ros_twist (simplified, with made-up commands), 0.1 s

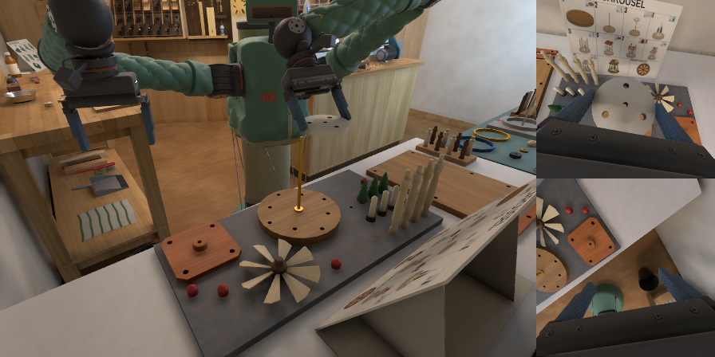R 816 -490 1071, 0 0 -100, 0 -100 0, 110. L 824 -71 1076, 68 17 -71, 23 -97 0, 102. Camera 1395 -320 1287, -85 18 -50, 22 98 -2

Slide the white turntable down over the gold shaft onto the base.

right_twist: {linear: {x: 0.000, y: 0.000, z: 0.000}, angular: {x: 0.00, y: 0.00, z: 0.00}}
right_gripper: {position: 0.110}
left_twist: {linear: {x: -0.028, y: -0.118, z: -0.005}, angular: {x: 0.00, y: 0.00, z: 0.00}}
left_gripper: {position: 0.093}
